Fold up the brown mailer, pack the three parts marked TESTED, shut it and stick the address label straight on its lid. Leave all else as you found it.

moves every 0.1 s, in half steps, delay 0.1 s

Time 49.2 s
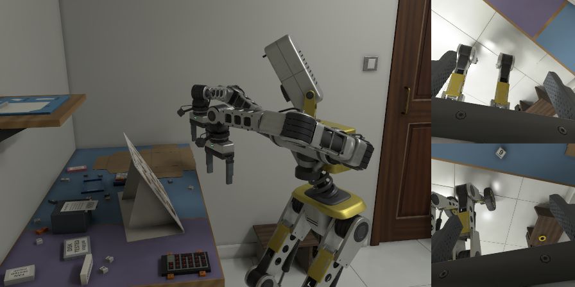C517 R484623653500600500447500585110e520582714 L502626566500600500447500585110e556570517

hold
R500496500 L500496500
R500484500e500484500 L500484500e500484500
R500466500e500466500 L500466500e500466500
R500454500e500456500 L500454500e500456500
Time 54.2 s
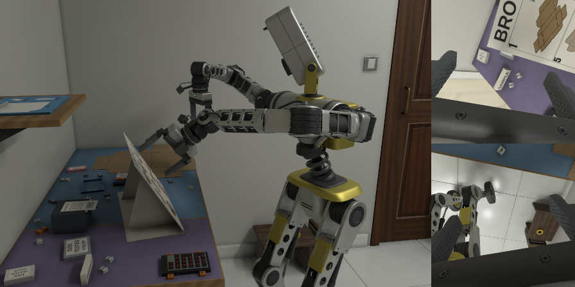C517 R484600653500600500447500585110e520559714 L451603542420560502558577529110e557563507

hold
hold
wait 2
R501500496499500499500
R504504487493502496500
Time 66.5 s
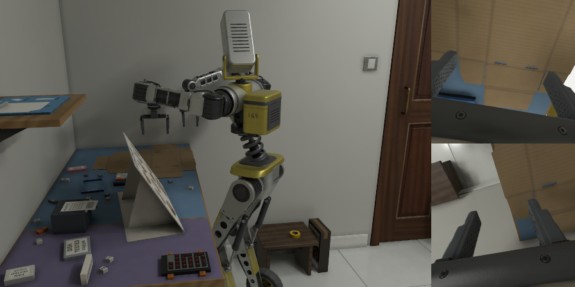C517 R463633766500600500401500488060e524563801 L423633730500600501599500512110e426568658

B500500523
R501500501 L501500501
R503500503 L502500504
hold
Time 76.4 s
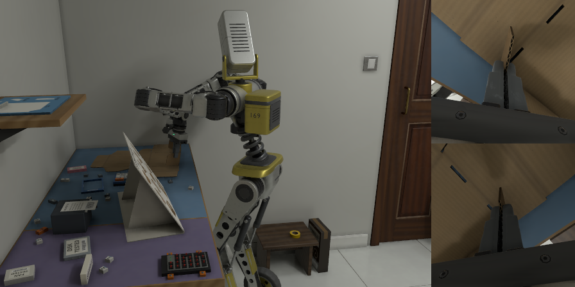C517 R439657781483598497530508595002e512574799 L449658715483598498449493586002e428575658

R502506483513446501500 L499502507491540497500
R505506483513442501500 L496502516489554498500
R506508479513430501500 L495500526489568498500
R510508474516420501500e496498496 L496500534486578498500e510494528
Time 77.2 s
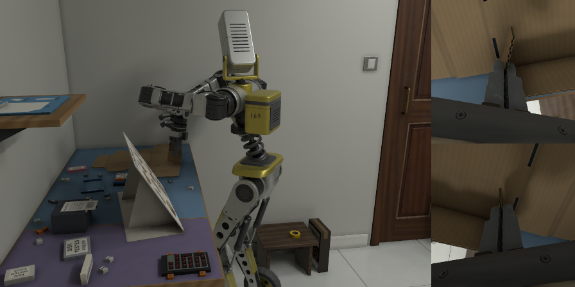C517 R442658769483598497436491576002e511574798 L450658723484599496542511590002e431574666

R527512492516420501500e514494508 L509506544492576500500
R523510496513432501500e514496508 L506506541494564503500
R516510501509446503500e513496507 L504506537497548503500
R507508504506466503500e507500504 L498504534500532503500
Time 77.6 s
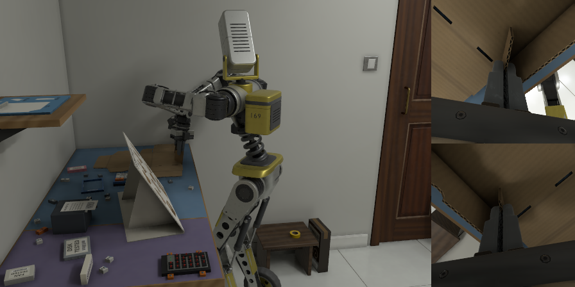C517 R448658765483599497406485531003e513573799 L455658727485599495581515557003e434574671

R499508504504484501500 L494504530503518506500
R489506506501506501500 L487502526507496507500
R479504511496528502500 L479500519510474507500
R471504517492552500500 L471498511514448508500
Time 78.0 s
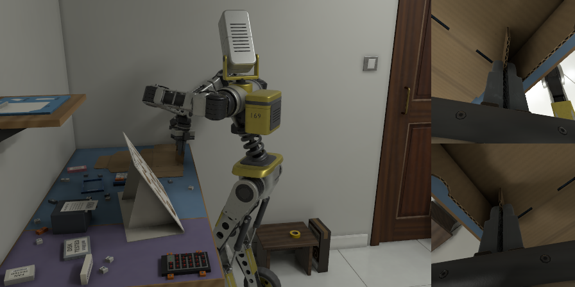C517 R449659766484599497406485529003e514573800 L455659727486599495583515555003e434574672

R465502523489572500510e486502492 L463498501517426511510
R467502530486586501504e493504496 L463498490519414509504
R472500534485592502514e494504497 L474498478517408508513
R481494529486586501500e500502500 L489496465514410505500
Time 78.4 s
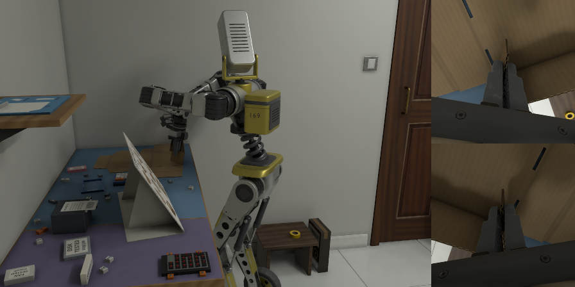C517 R442659770483599497437491577006e511574798 L449658726484599497540509591004e431575667

R486490530487578499533e500498500 L494494465514418502522
R492470523490552499500 L497472470511440502500
R502440510497512500504 L499438475507470501510
R515440495504470501500 L495438449505490494500e486460433
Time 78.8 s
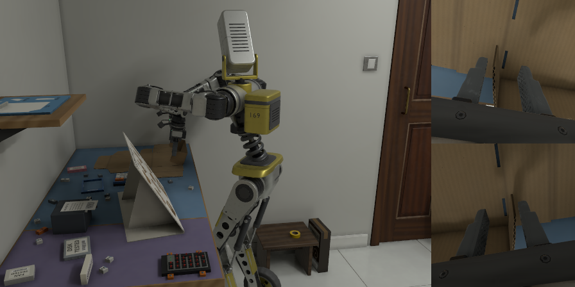C517 R440651776483598498478499598042e513571799 L448651718483599498487499599050e428570658

R523466484511436502500 L487466411507496487508e479476385
R527490474514420502500 L483494389508500483500e483498359
R530498471516416501500 L483508383509502481500e497512344
R532502472516416501500 L488534401508500486500e508526374
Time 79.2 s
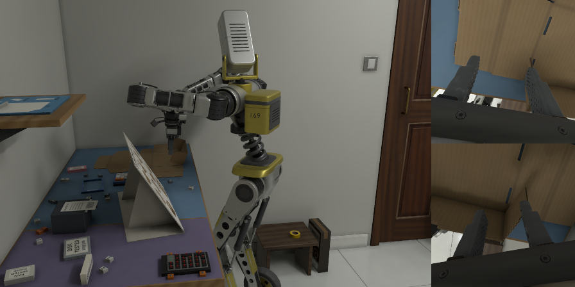C517 R446647771483598498430489571042e517568801 L445647695495600505486494599058e425568628

R530502473516416501504 L493568431505500491500e510542425
R530504476514416502500e510494504 L496580461501500496500e504542466
R530504476514418502500 L499572480500500497503e500538494
R526502478513430501500 L501548490e499524504
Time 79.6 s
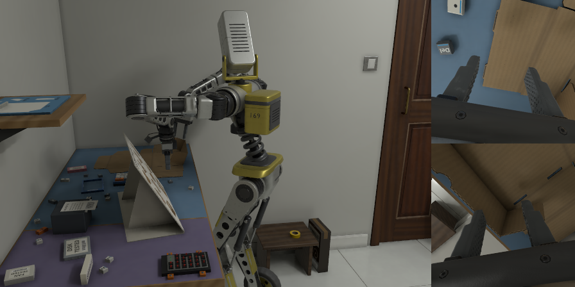C517 R452647766482598498404483522046e519568802 L444660685499600507485493599058e427575618

R521502481510446501500 L500520497
R511500488506466500500
R506502497501486499500
hold
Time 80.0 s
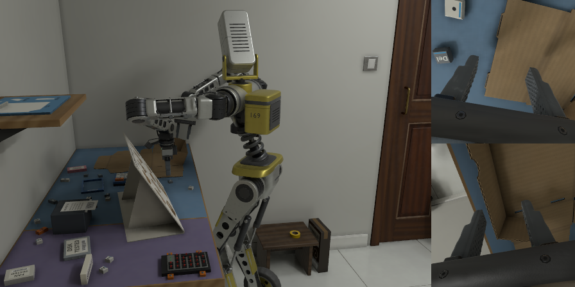C517 R455647763483598498403483485046e520567802 L444665685499600507485493599061e426578618

R500500500 L500500500
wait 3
R501498499
R503496497
hold
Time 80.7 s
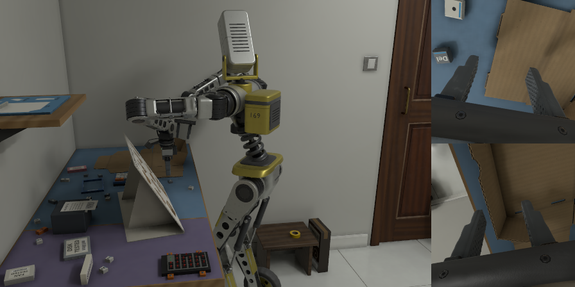C517 R456647762483599498403483486046e520567802 L444665685499600507485493599061e426578618

hold
hold
R514510508499502516500
R527522515497504530496
R519536509497502524500
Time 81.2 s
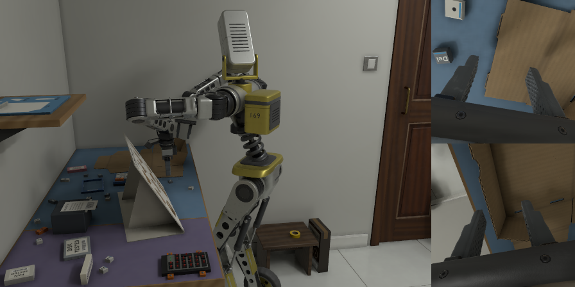C517 R458648763475597497404475487046e528569805 L444665684499600507485493599061e426578618

R499546501498500511494
R486550498
R484544499
R490526499
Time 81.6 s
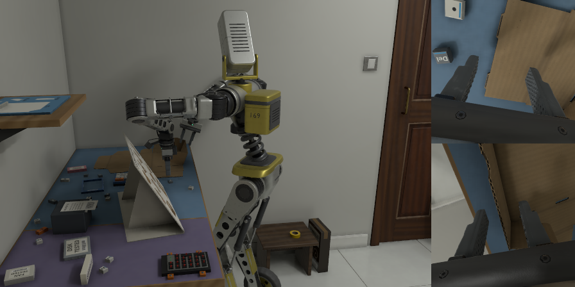C517 R457658764467594496406467488040e526575805 L444665684499600507485493599061e426578618

hold
hold
R501498501500502500460
hold
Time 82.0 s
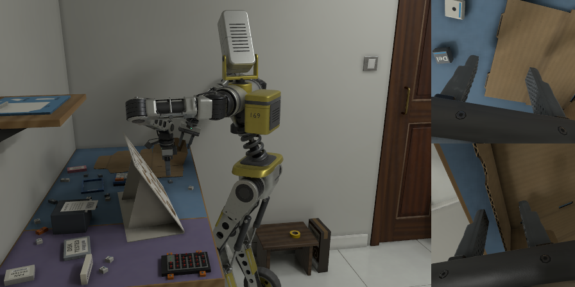C517 R457660764467594496406467488040e525576805 L444665685499600507485493599061e426578618

R500500500
hold
L500502503
L498512511500502500500
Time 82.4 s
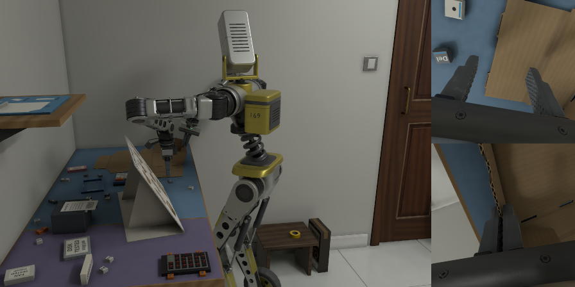C517 R457660764467594496406467489003e526576805 L444665685499600507485493599061e426578618

L495524520501504501500
R499506499 L498528517501504501500
R497510500 L499526510
R497512500 L499516510
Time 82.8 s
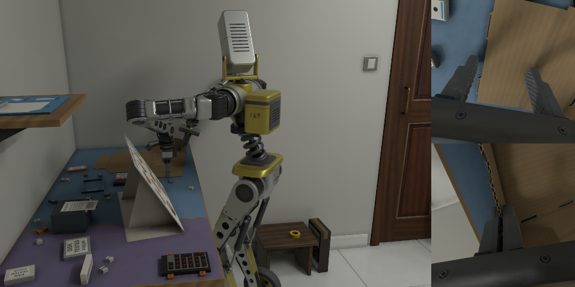C517 R457660764467594496406467489003e526576805 L443669688499600508487492599061e426581622

L496506513
L496506519
L495502523
L495492520
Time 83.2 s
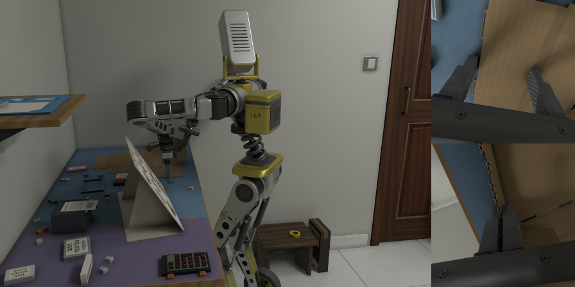C517 R456660764467594496406466488003e525576805 L443670689499600506488494599063e425582625

R500512500 L496480516504500501500
L496468519504500501506
L495462523
L495460531
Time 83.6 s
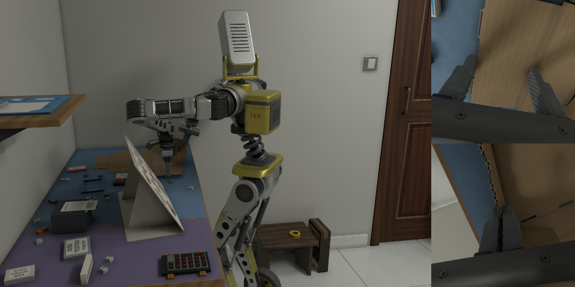C517 R456660764467594496407466488003e526576805 L443666690499600504487496599063e425579626

L493460537e499476516
Re493498499 L493464543e499476521
L493470540510500501500
L497490506513500501500
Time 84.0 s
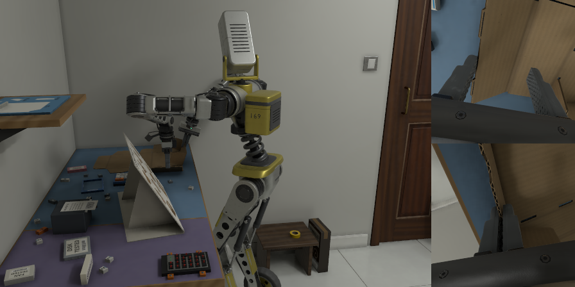C517 R456660764466594496407466489003e525575805 L443658696499600505488495599061e425575629

L502506466513500501500
L504524455514500502510
L504534463513500501500
L502524480508500500491
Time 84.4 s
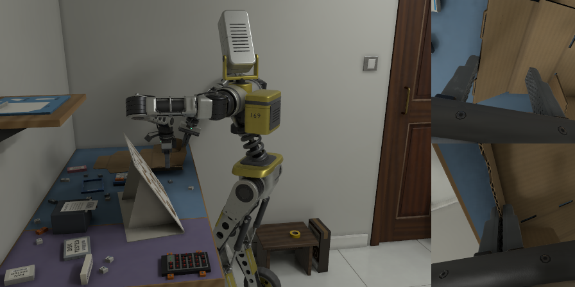C517 R456660764466594496407466488003e525575805 L443660689498599515488485598070e427578616

hold
hold
hold
hold
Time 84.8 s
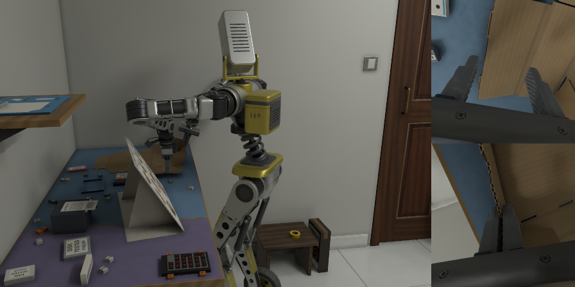C517 R456660764466594496407466488003e525575805 L443662688498598518488482598060e427579614

hold
hold
hold
L497502500
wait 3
L497512503
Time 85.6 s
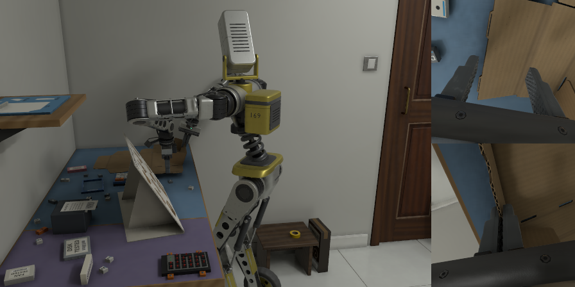C517 R456660764466594496407466488003e525575805 L443662688498598518488482598060e427579614

L494524503503500500500
L496530502504500501500
L494526503506500503500
L496514516508500500500
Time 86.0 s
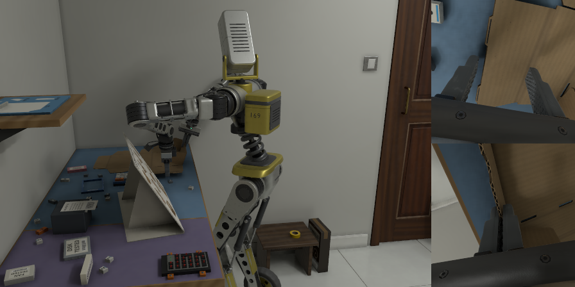C517 R456660764467594496407466488003e525575805 L442668688497598521488479597060e428582615

L495498526513500501500
L497480524514500502500
L495466526517500502500e504488487
L496476534521502503500e502492486
